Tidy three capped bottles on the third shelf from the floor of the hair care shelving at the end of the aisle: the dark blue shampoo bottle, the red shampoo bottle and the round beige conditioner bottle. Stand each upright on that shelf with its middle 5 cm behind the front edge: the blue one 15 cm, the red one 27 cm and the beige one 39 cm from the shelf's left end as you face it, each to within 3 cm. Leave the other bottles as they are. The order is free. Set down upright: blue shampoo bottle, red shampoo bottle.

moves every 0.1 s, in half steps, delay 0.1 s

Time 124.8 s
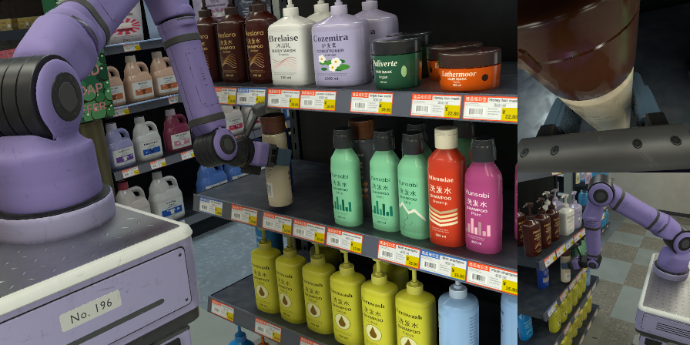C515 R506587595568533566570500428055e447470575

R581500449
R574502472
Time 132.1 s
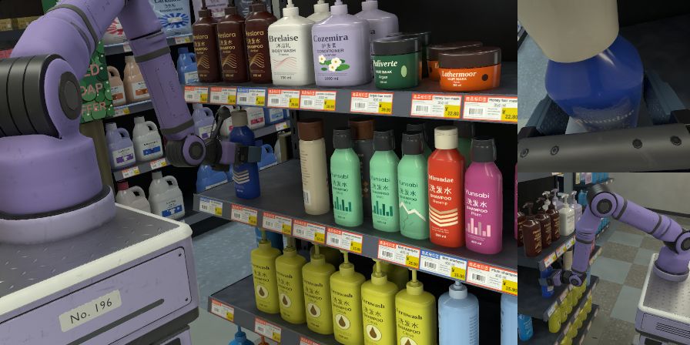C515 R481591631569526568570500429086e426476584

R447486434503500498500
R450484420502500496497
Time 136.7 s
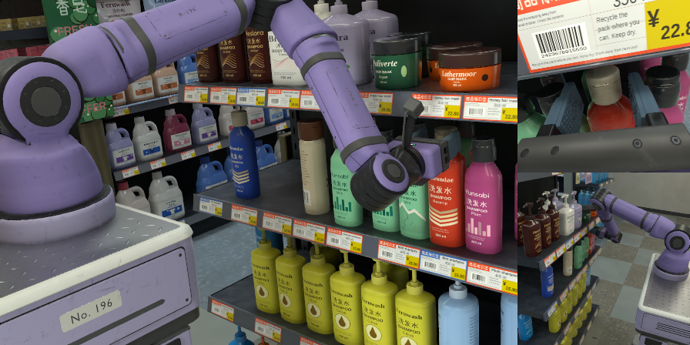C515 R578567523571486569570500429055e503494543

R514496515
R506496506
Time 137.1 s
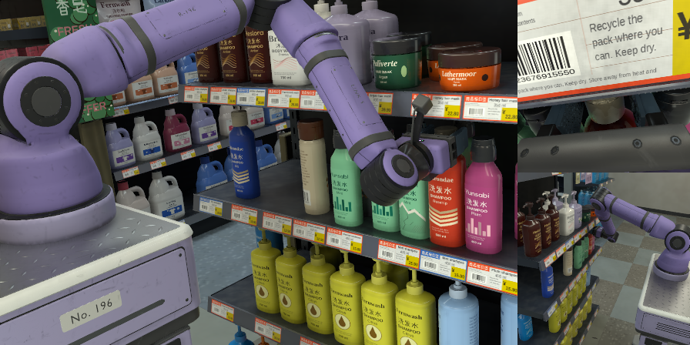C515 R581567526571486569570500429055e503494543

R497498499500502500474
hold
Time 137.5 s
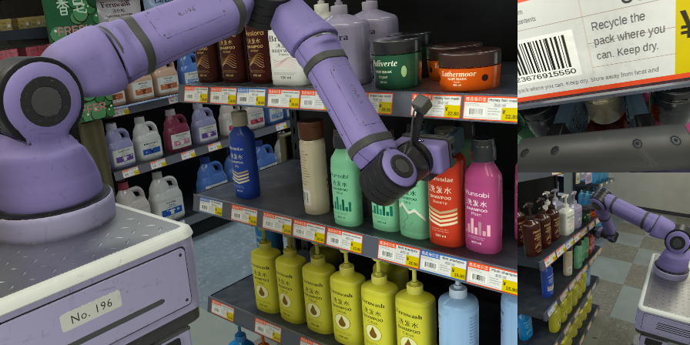C515 R581567526571486569569500428040e503494543

R496494498
R493488497
R493486497
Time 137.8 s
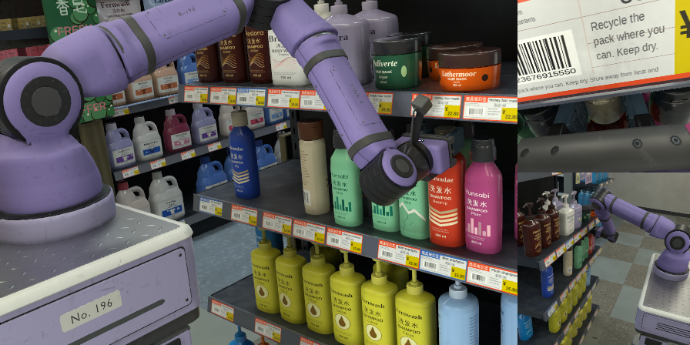C515 R581567526571486569569500428040e502493543

hold
hold
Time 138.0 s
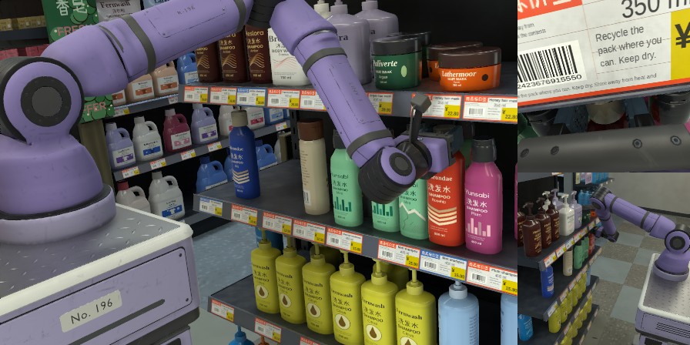C515 R580566526571487569569500428040e502493543

R499492498
hold
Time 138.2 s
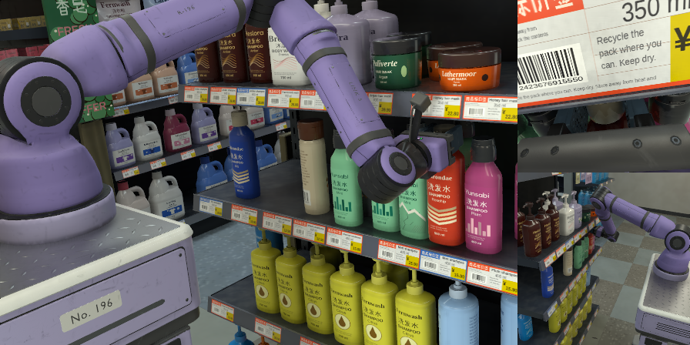C515 R581566525571486569569500428040e502493543

R488494491
R469494475e502504499
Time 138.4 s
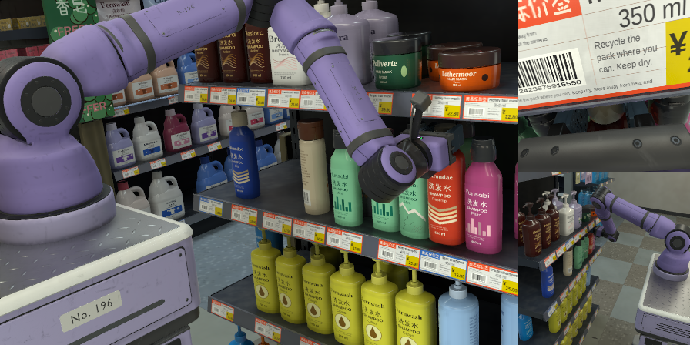C515 R580566525571486569569500428040e502492543

R449492458498498501500e502500499
R437494453494498506500e498494501
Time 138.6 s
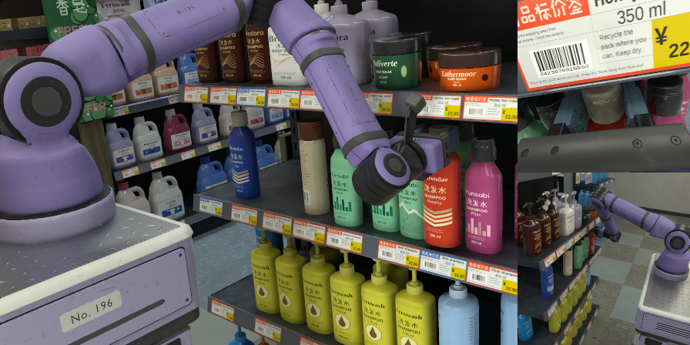C515 R573565519571488569570500428040e502493543

R424496473492500510500e486486515
R411498511490500511500e464480538
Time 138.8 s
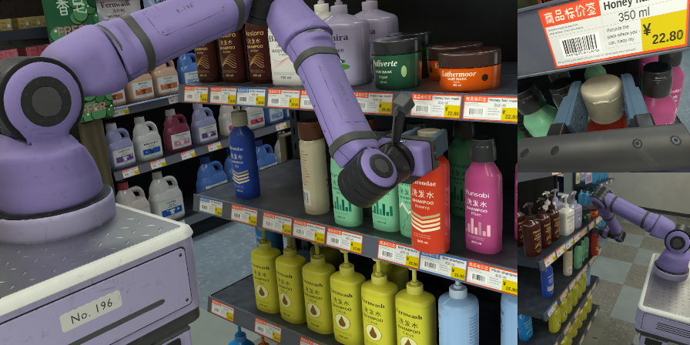C515 R567566517571493570570500428040e501491544

R409496543492500507500e451474550
R416496566e445474552
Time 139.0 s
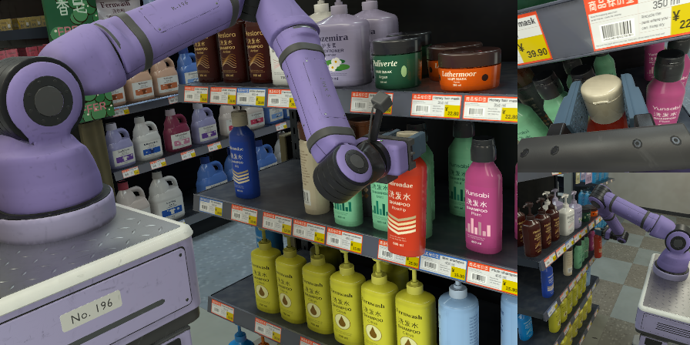C515 R557566521572497570570500428040e496488550

R420496578502500499500e442476551
R421494582e439476550
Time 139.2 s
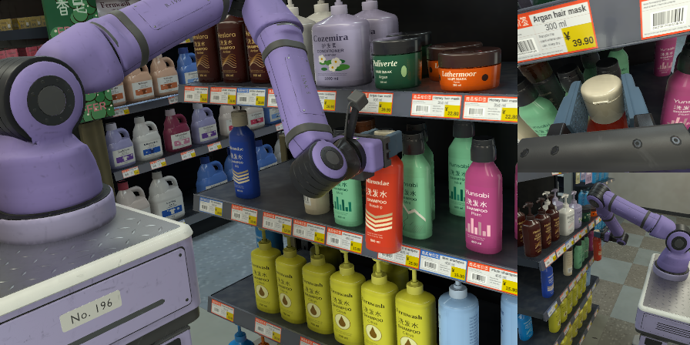C515 R548566529572497569569500428040e489486556

R423494578
R422496579502498499500
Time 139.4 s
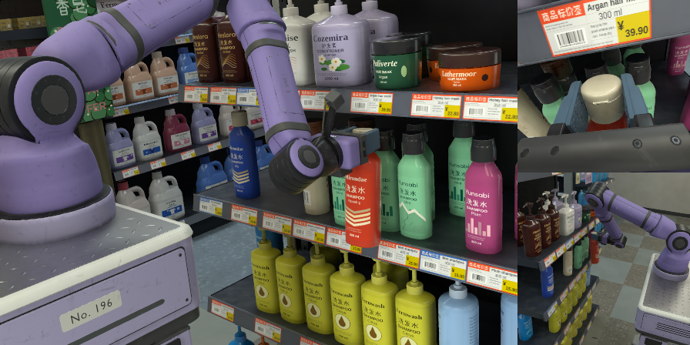C515 R540565538572497569569500428040e482483560

R422496579
R422496579501500497500e431478541
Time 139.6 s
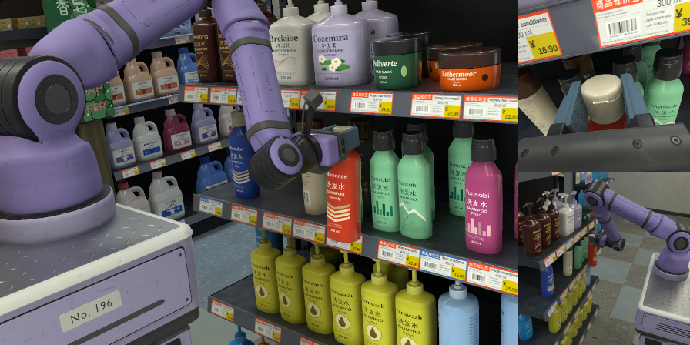C515 R531565547572496570570501428040e476480564

R423496578501500497500e430480539
R423496578502500499500e431478532
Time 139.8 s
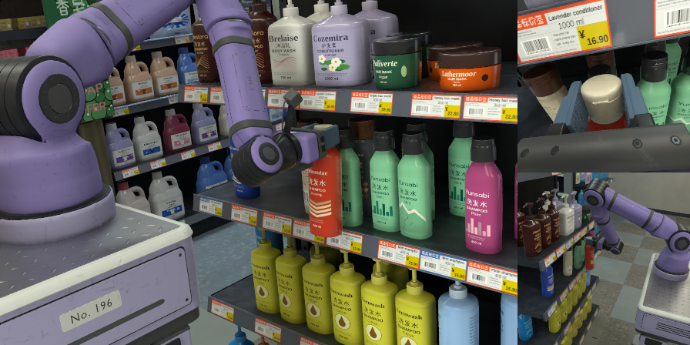C515 R523565555572495569570500428040e468478569

R423494578e430476528
R422494577502498499500e431478525
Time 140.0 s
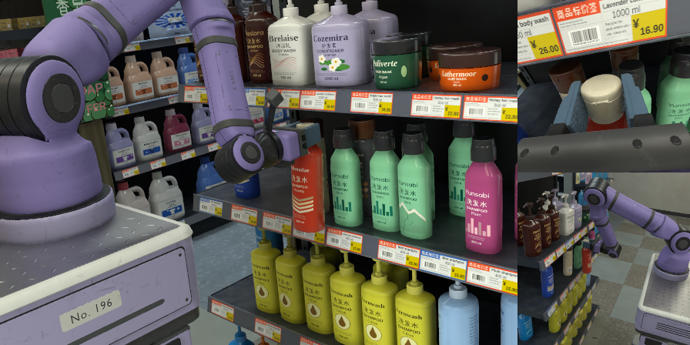C515 R515565564572495569569500428040e460475572

R422496579503498498500e430480523
R423496578
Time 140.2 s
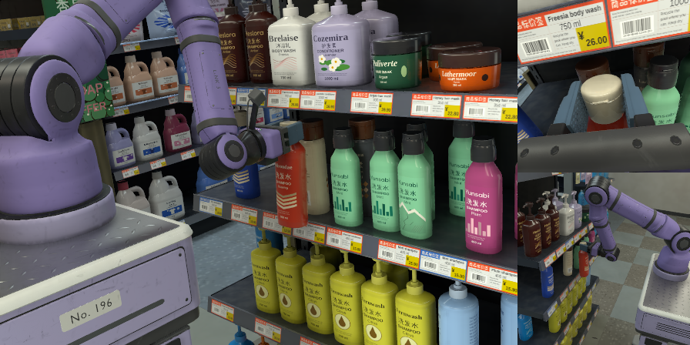C515 R506565573571493570570500428040e452473575

R430496579502500499500
R439496585502500499500
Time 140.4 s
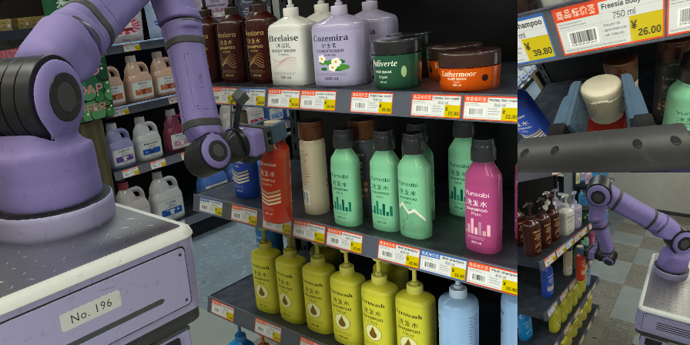C515 R498565581571493570570500428040e445470576

R463496587503500498500
R491496587504500495500
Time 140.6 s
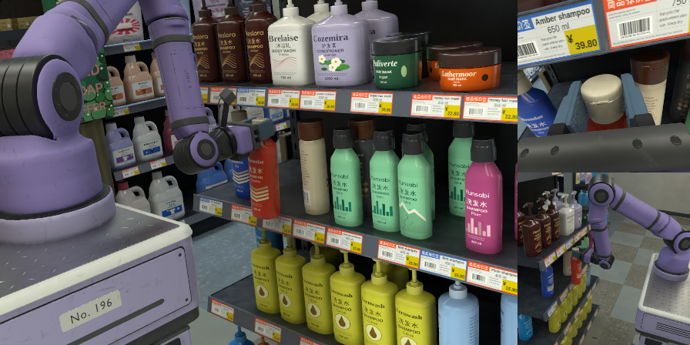C515 R494565591572491569570501428040e440469577

R518498580504498495500
R536498572504498495500
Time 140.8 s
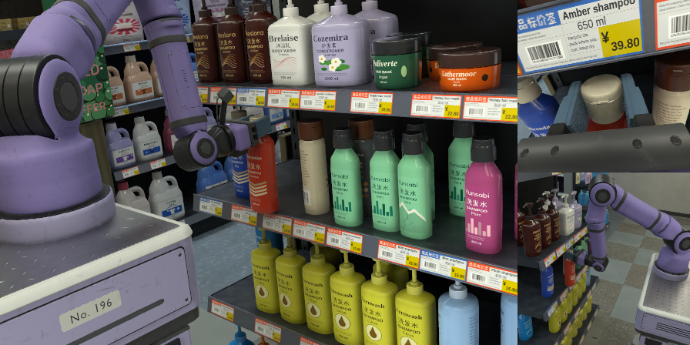C515 R495566600571489569570501428040e438469578

R541500557504500495500
R531506537
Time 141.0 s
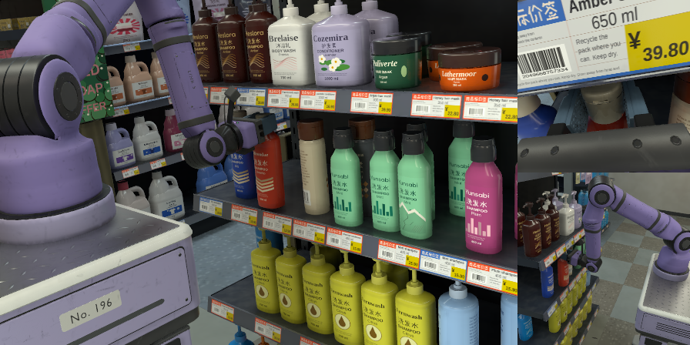C515 R500566608571487569570500429040e439471579

R517506518
hold
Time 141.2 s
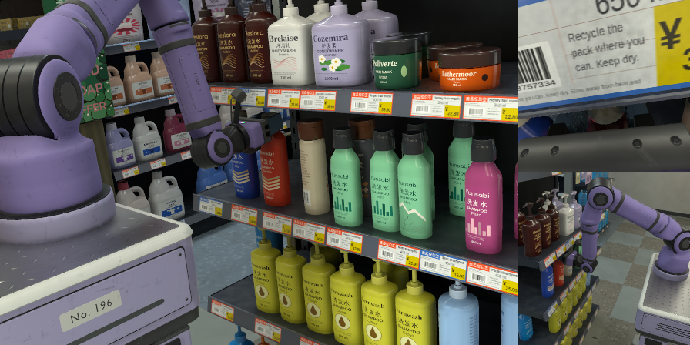C515 R502567610571487569570500428040e440472579

R502500499502500499523
hold
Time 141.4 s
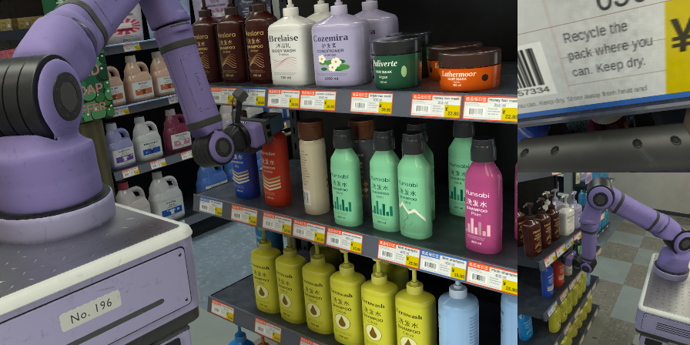C515 R502567610571487569570501428041e440473579

hold
hold
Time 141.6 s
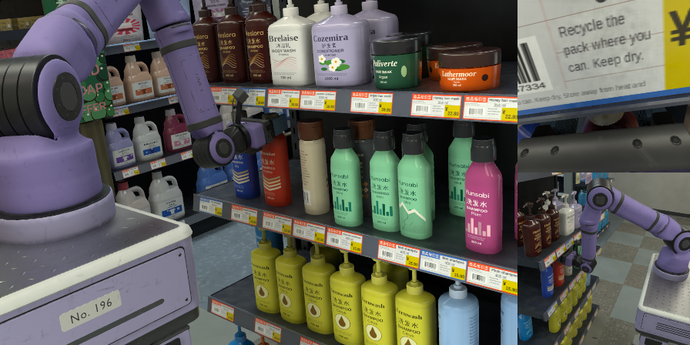C515 R502567610571486569570501428063e441473579

hold
hold
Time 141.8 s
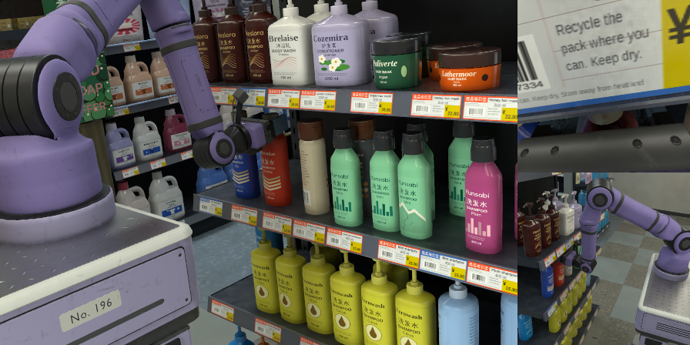C515 R502567610571486569570501428063e441473579

hold
R499498498
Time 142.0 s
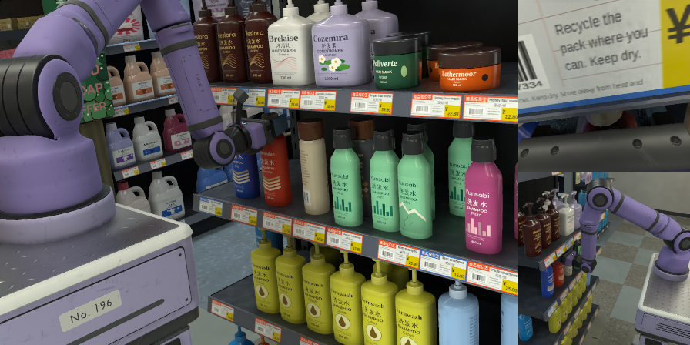C515 R502567610571486569570501428063e441473579

R500498496
hold
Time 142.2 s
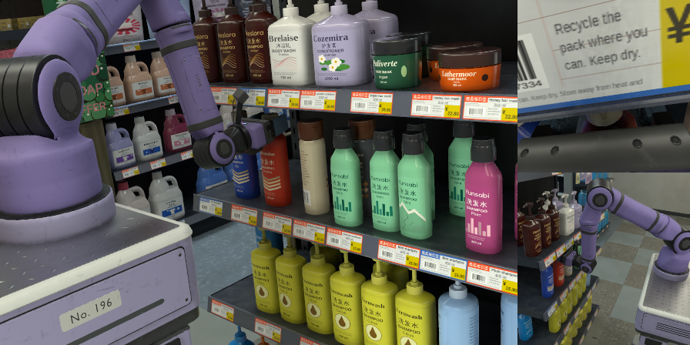C515 R502567610571486569570501428063e441473579

hold
hold
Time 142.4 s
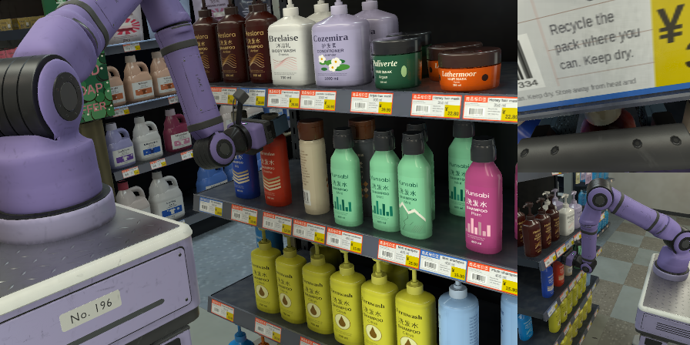C515 R502567610571486569570501428063e441473579

R481498479
R458498457498500501508
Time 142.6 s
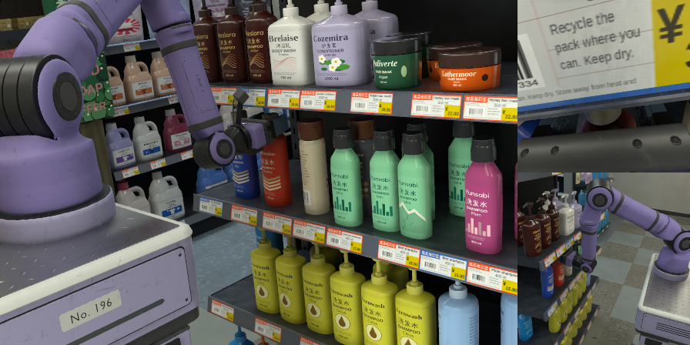C515 R501567608571486569570501428063e440473579

R440498442494500506500e475486501
R431500434490500511516
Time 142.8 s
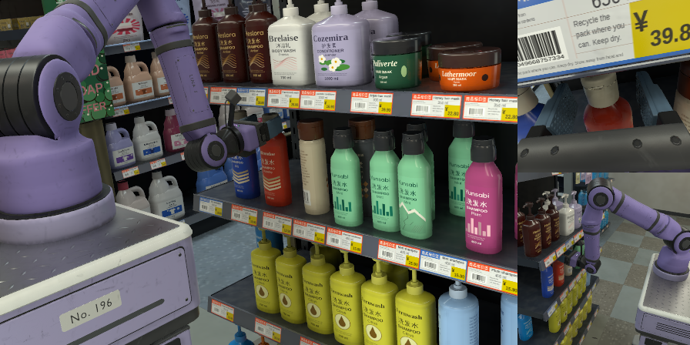C515 R495567602571489569570500428071e438471579

R432502436484500516500
R440500442481500518507
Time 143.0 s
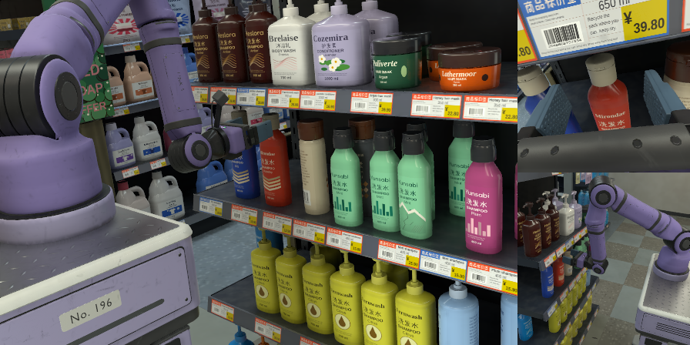C515 R487568595571497570570500428086e435468578

R455500455484500516500
R467500468488500512500
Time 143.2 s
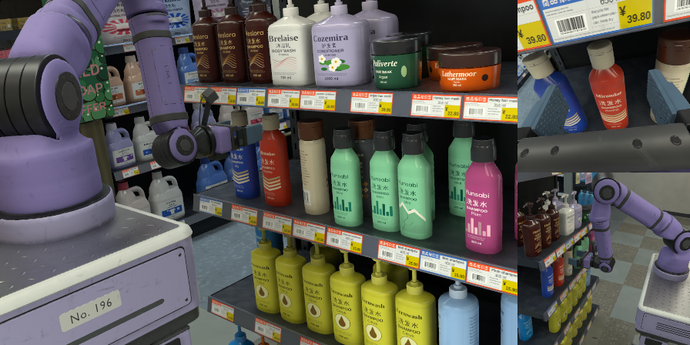C515 R482568590571506570570500428094e433463576

R483500482492500507500
hold
